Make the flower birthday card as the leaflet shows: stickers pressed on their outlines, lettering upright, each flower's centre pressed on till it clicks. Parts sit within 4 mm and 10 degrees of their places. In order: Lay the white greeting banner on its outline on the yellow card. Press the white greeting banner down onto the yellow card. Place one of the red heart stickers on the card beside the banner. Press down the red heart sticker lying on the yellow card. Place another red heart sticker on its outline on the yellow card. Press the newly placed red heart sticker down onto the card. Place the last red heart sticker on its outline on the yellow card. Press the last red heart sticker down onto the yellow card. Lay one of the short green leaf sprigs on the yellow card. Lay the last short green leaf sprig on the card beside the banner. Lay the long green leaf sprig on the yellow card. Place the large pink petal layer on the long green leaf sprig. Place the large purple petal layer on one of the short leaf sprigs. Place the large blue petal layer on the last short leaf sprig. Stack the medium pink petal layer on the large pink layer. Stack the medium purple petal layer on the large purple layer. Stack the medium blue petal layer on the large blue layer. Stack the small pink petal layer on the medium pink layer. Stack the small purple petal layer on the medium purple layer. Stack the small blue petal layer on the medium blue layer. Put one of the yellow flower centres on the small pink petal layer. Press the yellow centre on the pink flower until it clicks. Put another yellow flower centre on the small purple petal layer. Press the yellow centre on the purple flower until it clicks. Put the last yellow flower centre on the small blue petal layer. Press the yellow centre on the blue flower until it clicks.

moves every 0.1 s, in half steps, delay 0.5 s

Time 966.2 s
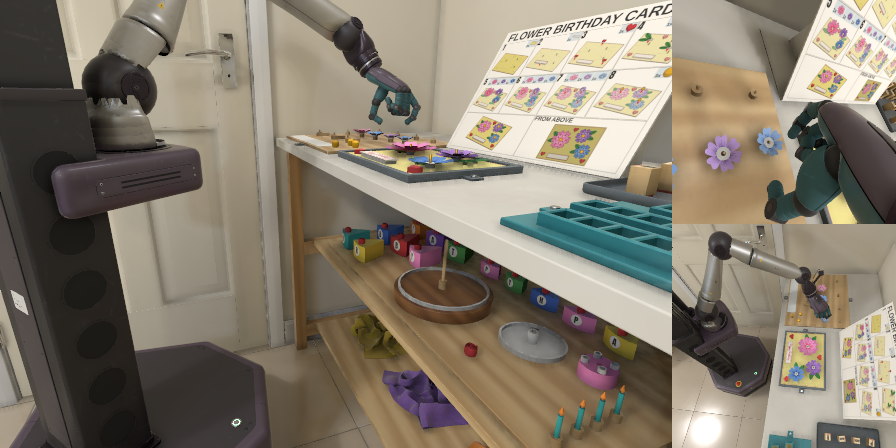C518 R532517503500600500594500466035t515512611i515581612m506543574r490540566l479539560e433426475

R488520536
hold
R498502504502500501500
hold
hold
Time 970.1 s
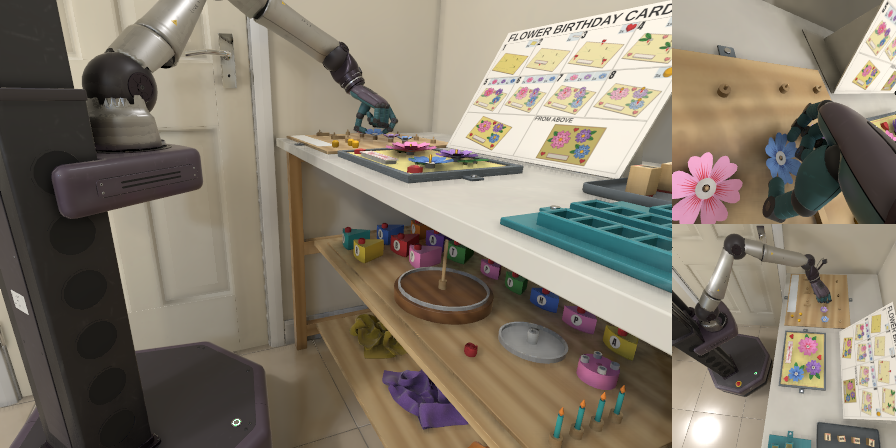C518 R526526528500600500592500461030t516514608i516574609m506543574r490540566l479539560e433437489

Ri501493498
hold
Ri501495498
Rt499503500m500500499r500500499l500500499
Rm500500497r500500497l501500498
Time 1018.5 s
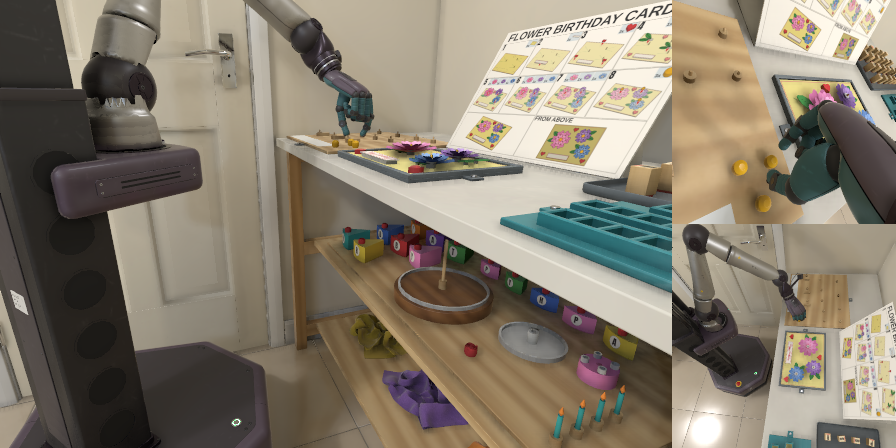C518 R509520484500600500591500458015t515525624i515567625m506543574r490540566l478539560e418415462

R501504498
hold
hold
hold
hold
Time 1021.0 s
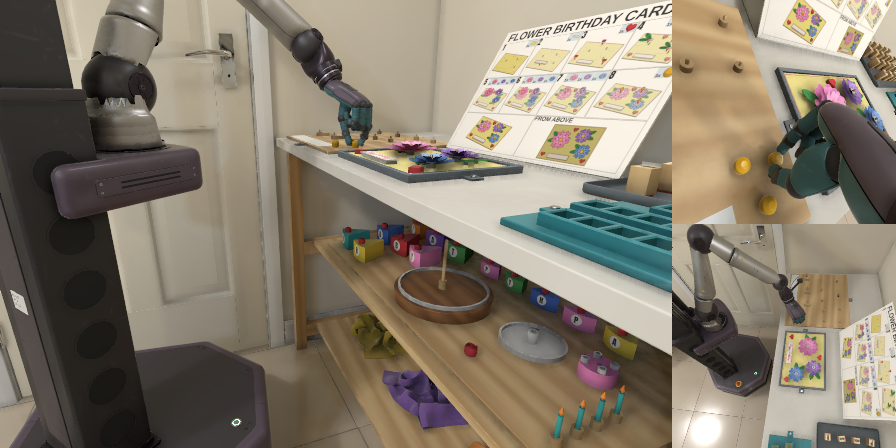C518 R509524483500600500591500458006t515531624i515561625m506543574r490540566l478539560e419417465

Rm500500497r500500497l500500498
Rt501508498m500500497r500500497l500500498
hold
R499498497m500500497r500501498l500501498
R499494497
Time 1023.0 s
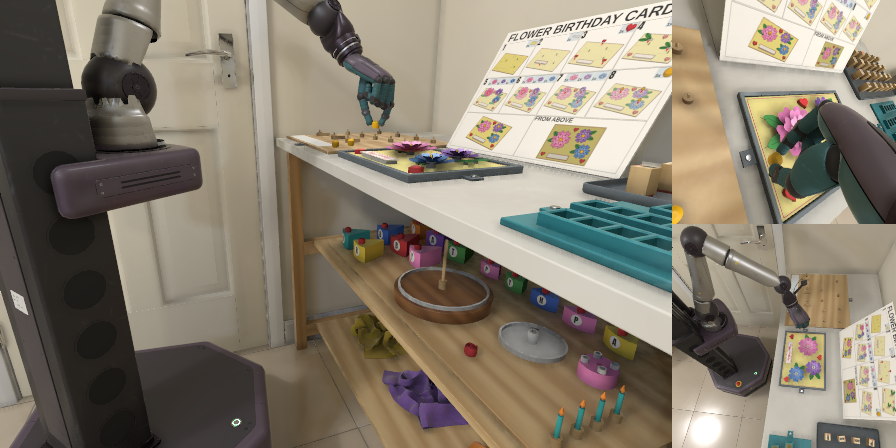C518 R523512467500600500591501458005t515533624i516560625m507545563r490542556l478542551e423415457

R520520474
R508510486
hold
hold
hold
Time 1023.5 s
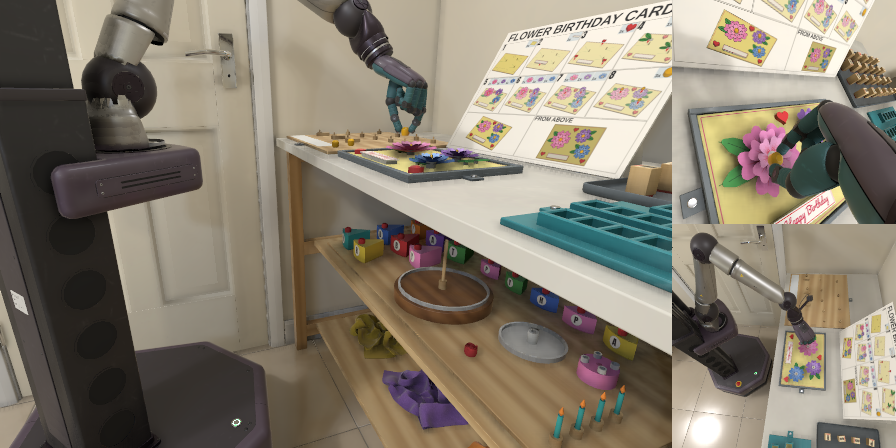C518 R535516453499600500591501458005t515533624i516560625m507545563r490542556l478542551e433417455

R497502497
R497506497
R497508497
R499510497
hold
R498506499
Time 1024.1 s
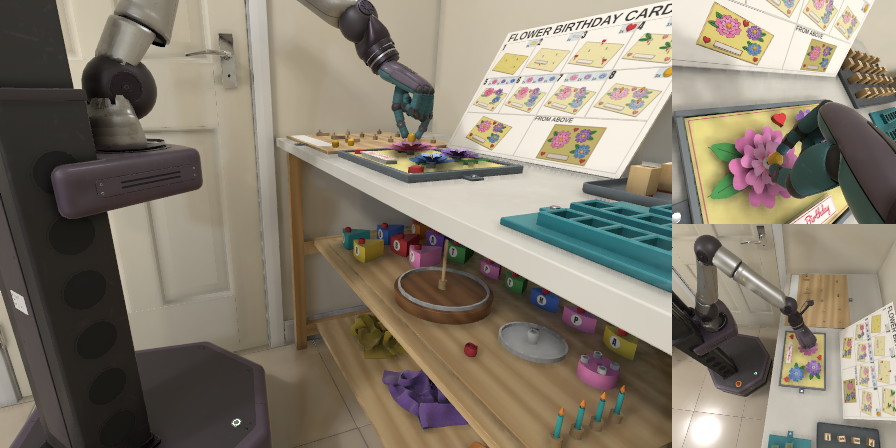C518 R536517451500600500591500458005t515533624i516560625m507545563r490542556l478542551e435418456

hold
R498502499
hold
hold
hold
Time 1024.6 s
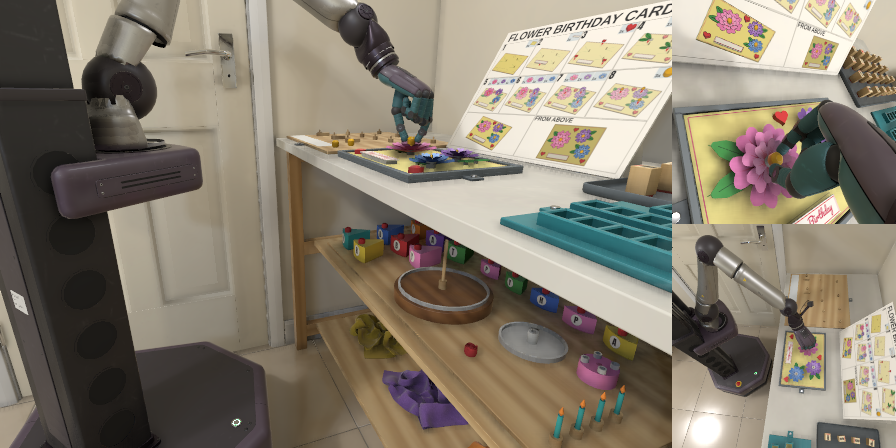C518 R536519451500600500591500458005t515533624i516560625m507545563r490542556l478542551e436419456

Rt500504499i500496499
Rt501500500i500499500
Rt500498500i500502500
Rt500496500i500504500
Rt500492500i500509500m500500502r500499502l500499501
Rm500499505r500497503l500500503
Rt500496500m500499504r500499506l500499504
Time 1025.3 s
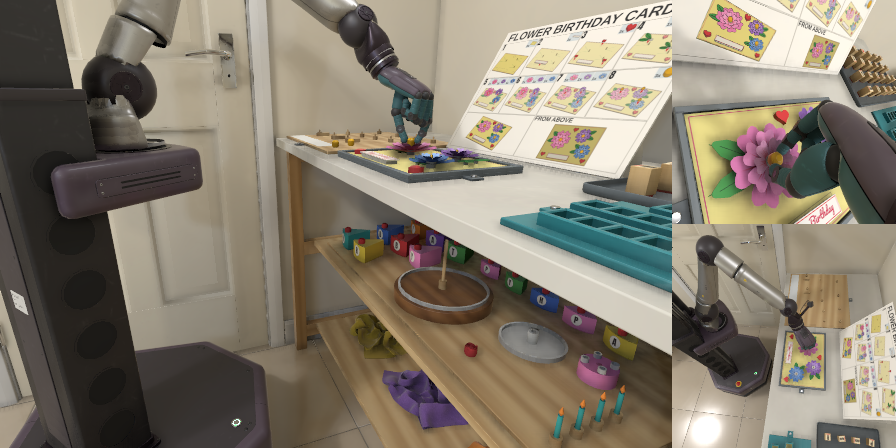C518 R536520451500600500591500458005t515532624i515560626m507545563r490542556l478542551e436419456

Rt499497500i499504500m499499507
R499498497t499497501m499500506r500499503l501497504
Rt499496501i499503500m500500505r500500502l501498503
R498494499r500500502l501499503
R498490499m500500502r500500502
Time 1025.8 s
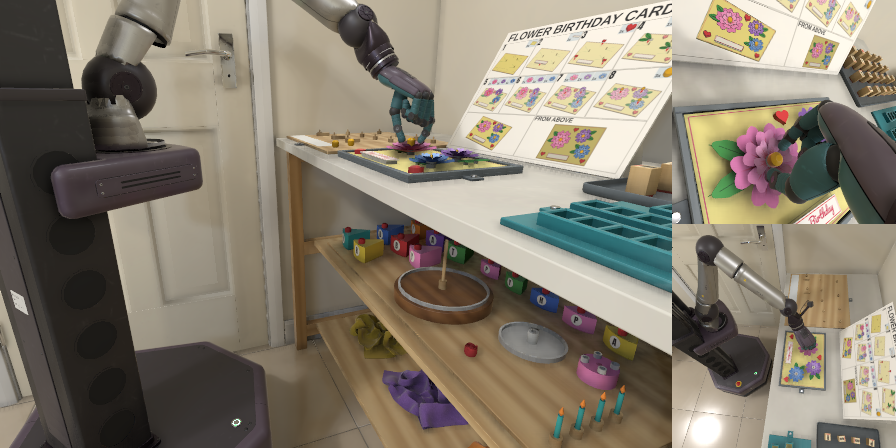C518 R536519451500600500591500458014t516526624i516567625m507544567r490540560l478541554e436419456

R496482500t500497500r500500502
R490476502t501500500i500499500l500500501
R482478507t500501500
R468484512t500502500
R466494513i500499500
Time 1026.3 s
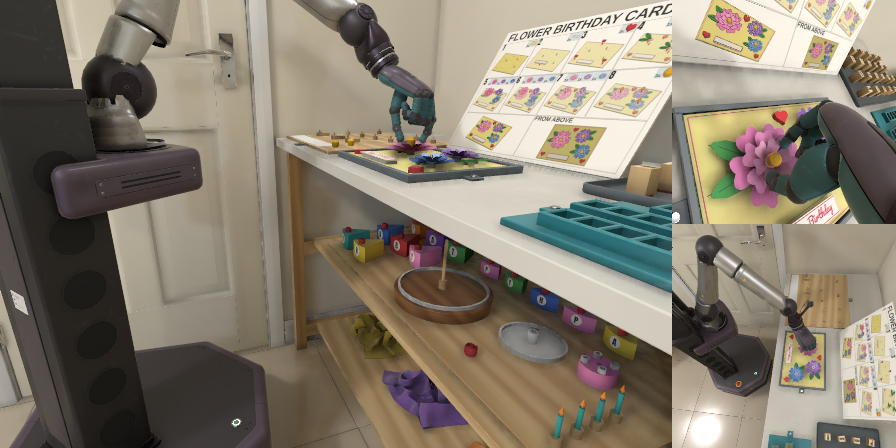C518 R536519451500600500591500458019t515523625i515571625m506543574r490540565l479539559e436418456

R473500512
R486506507
R493508501
R498512499
R498512499
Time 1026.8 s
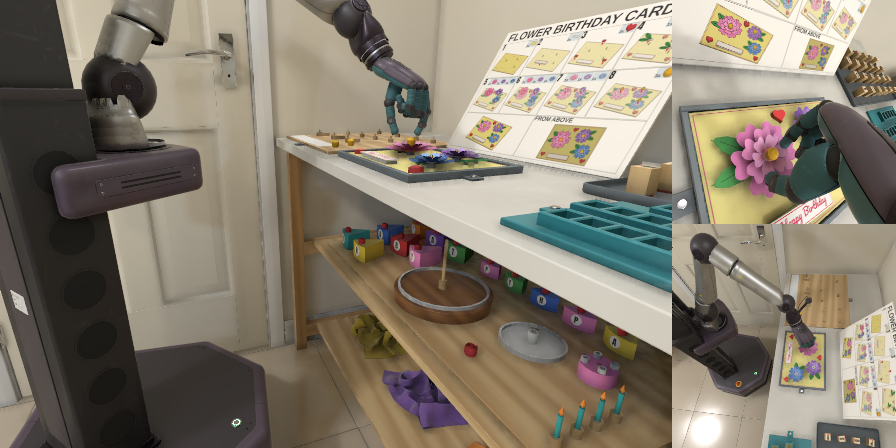C518 R532515453500600500591500458018t515524625i515570625m506543574r490540566l479539559e431416455

R498514499
R498520499
R498524499
R496526498
R495526498
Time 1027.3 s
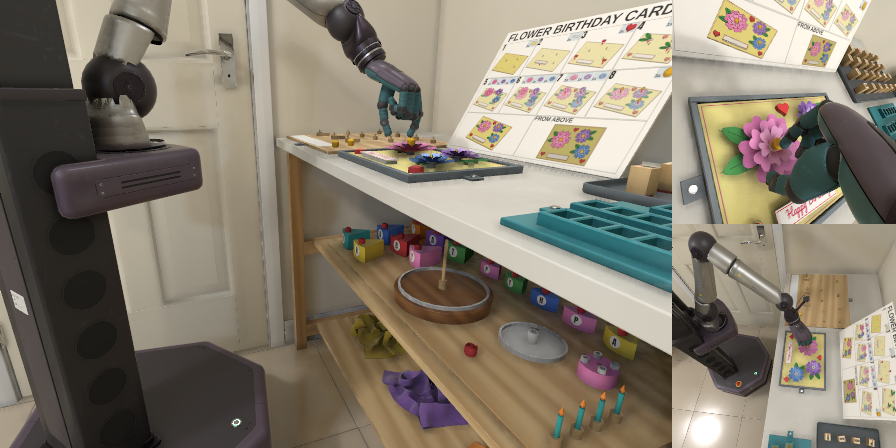C518 R530517453500600500591500458017t515524625i515569625m506543574r490540566l479539559e430416456

R494526499i500503502
R494522499i500504502
R494512499
R494504499i499505502
R496494498
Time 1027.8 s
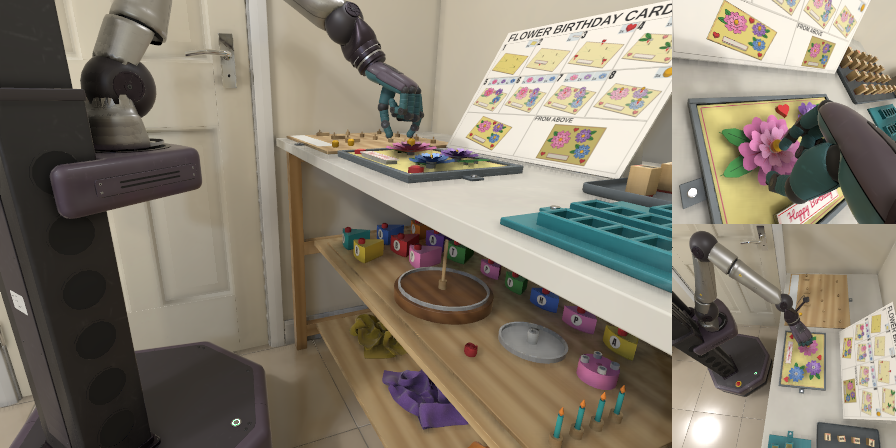C518 R531517453502600500591498458016t515524625i515567624m506543574r490540566l479539559e430417457

R498488499
R499484497i499503501
R501482498i500500499
Ri500498499
R498494499i500497499
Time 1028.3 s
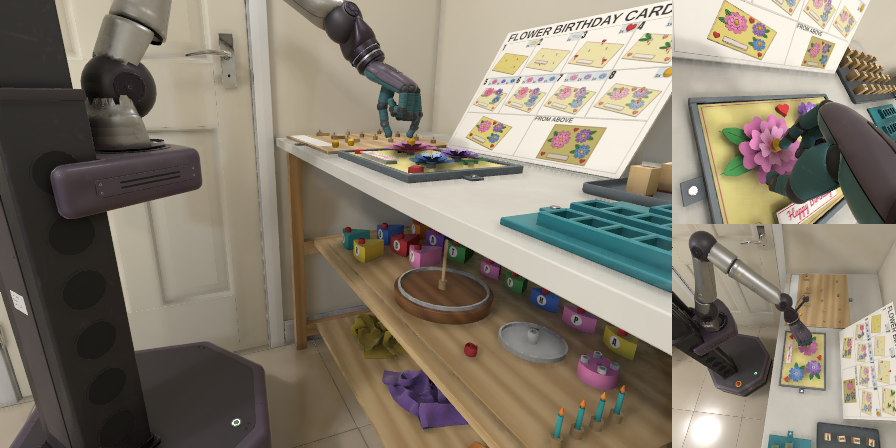C518 R530517454501600500591499458017t515524625i515570626m506543574r490540566l479539559e430416456

hold
Ri500499500
hold
R497498501t500502500i500498500
R487496510t501506499i501494499m500500498r500500499l500500499
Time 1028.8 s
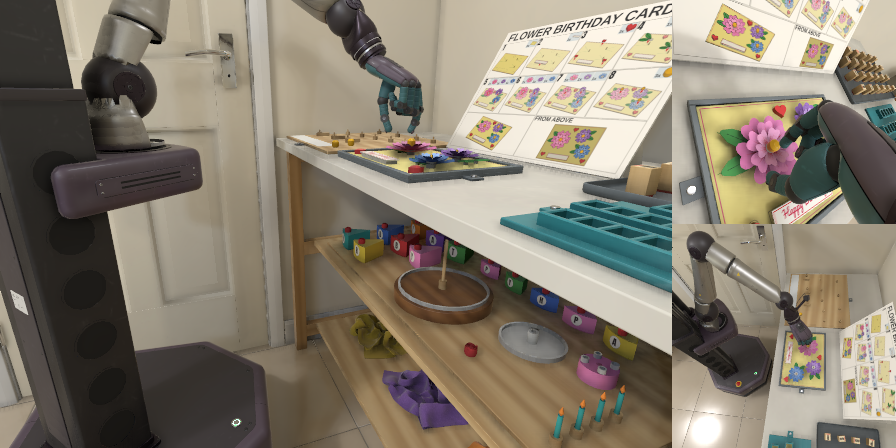C518 R530514453500600500591500458018t515524625i515570626m506543574r490540566l479539559e429416455

R475494522t500501500i500499500m500501500r500500501l501500500
R456494540l500500501
R441496555m500500501r500500501l500500501e459488499
R426498568e451488496
R419500576
R413500580
R412502581
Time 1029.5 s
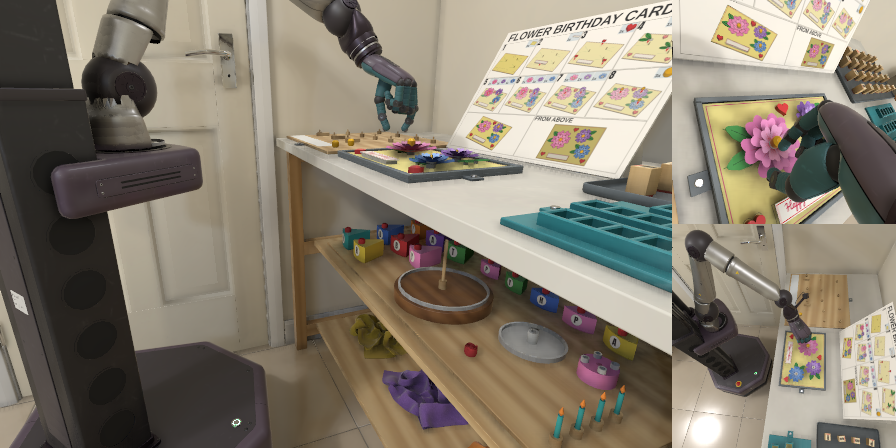C518 R527514457500600500591500458014t515527624i515568626m506544574r490540566l479539560e426415455

R416508577
R426516570
R440524557
R454528541
R472522523
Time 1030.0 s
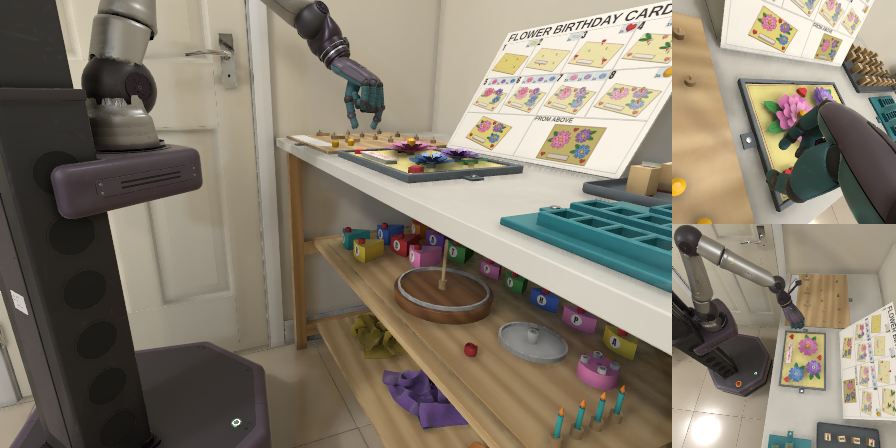C518 R510514473500600500591500458015t515526625i515568626m506543574r490540566l479539560e415412454

hold
hold
R498500499
hold
hold
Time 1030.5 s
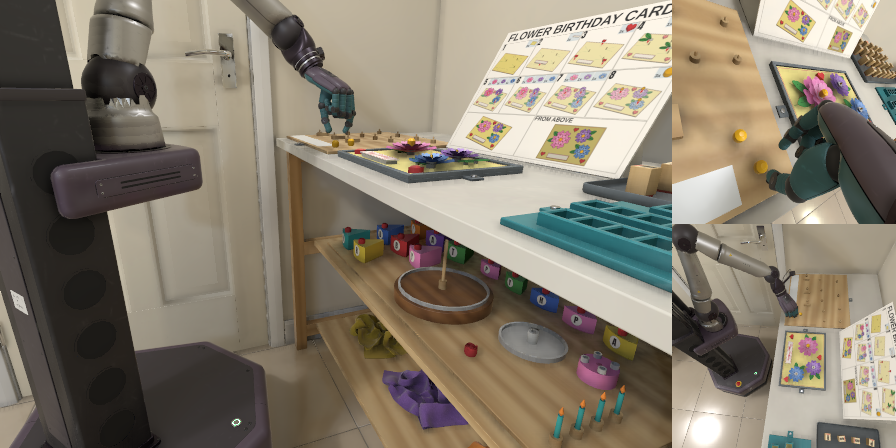C518 R497518485500600500591500458015t515526625i515568626m506543574r490540566l479539560e411413457

R500506500
R502512501
R503520499
R501524498
R499522497
R499518497
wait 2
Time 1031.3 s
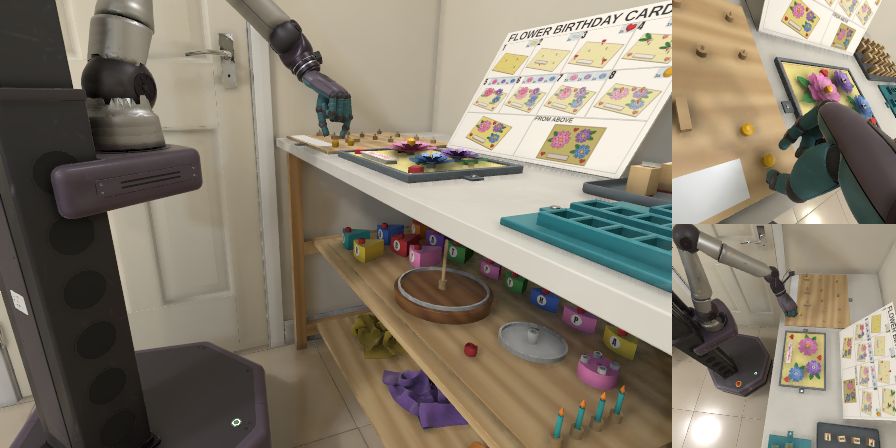C518 R497520486500600500591500458015t515526625i515568626m506543574r490540566l479539560e412413459

hold
R501500498
hold
hold
Rt500506500i500494500
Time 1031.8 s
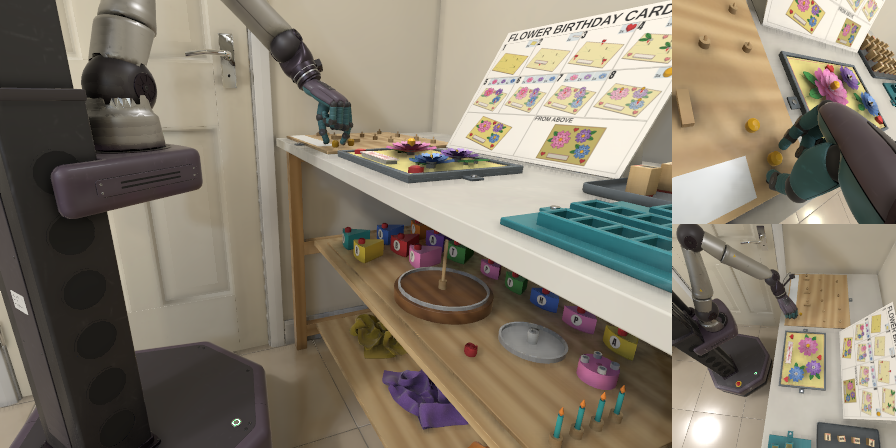C518 R497524486500600500591500458015t515526625i515568626m506543574r490540566l479539560e413414461

hold
Rt500506500i500494500
Rt500505500i501494500
Rt500505500i501494500
Rt500501499i500497499
Rt500505498i500494498m500500499r500500498l500500499
Rt500509497i501491497m500500497r500500497l501500497
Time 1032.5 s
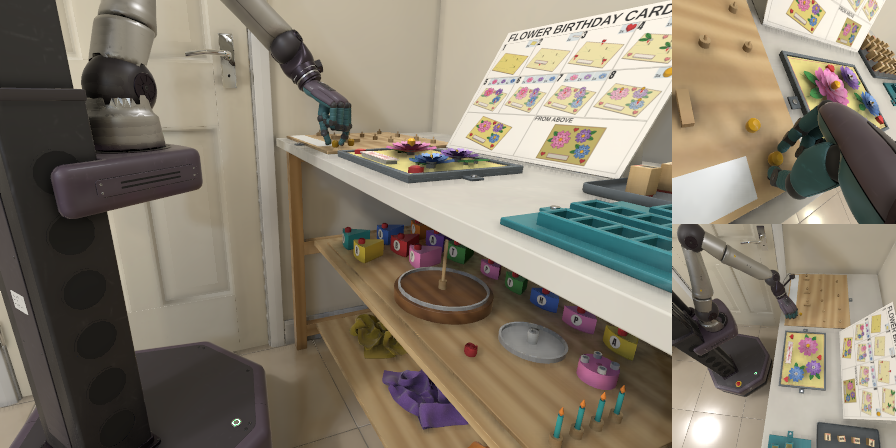C518 R497524486500600500591500458007t515531625i515563626m506543574r490540566l479539560e413414461

Rt501510497r500500497
Ri501491497m500500497r500500497l501501497
Rm500500497r500500497l501500497
Rm500500497r500500497l501500498
Rt501509498m500500497r500500497l500500498
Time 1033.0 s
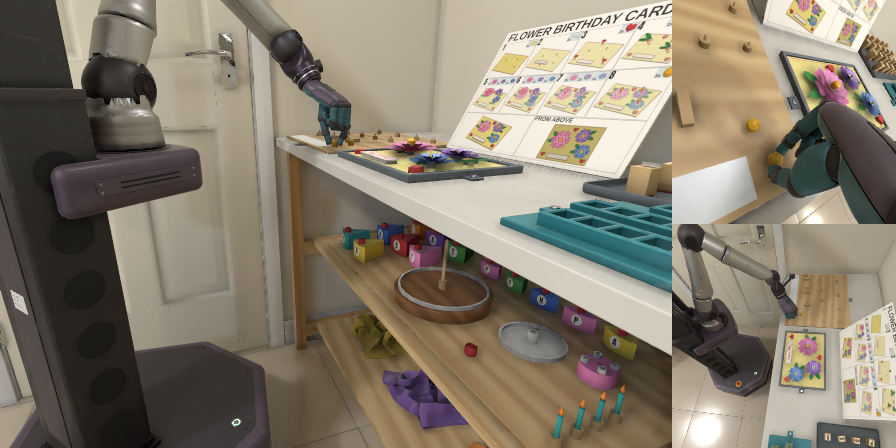C518 R497524486500600500591500458004t515532624i516560626m506544573r490540565l479539559e413414461

Rt501508498i501493498m500500497r500500497l500500498
Rt501504499i501496499m500500497r500501498l500501498
R499494497t501505499l500501499
R499488497m500500501r499502501l500501501
R499478497
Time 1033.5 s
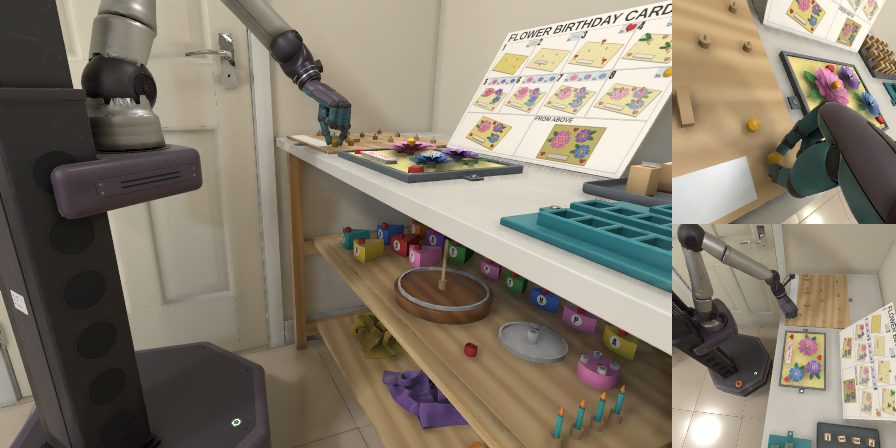C518 R497524486500600500591500458004t515533624i516559626m506544568r490540560l479539555e413414461

R502468496
R512458488500498500500
R525452474500494500500
R542454453500490500500
R558460438500488500500
